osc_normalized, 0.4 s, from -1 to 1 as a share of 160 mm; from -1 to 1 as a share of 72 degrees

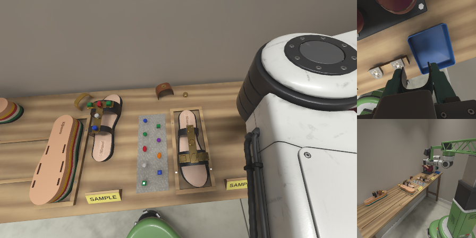R 820 -86 117, 1 0 -100, 57 -82 1, 49. Base. Head 40 66. Camera 488 233 440, 31 26 -91, 64 -77 0

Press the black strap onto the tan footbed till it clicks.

[-0.491, 0.520, 0.036, 0.001, 0.004, 0.045, 0.17, 0.000, 0.000, 0.000, 0.000, 0.000]
